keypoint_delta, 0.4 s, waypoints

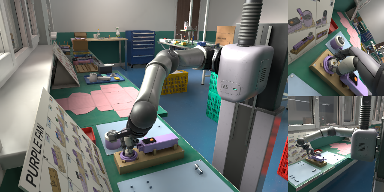R -48 399 554, 0 100 0, -37 -1 93, 18, tips 12 27 104, 20 56 105, 4 58 105, -8 35 48. Base. Camera 448, 0 35 94, 100 -1 0

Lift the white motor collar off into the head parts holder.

R501500497500499507512501478t503522491i498485495m500486495r500501499
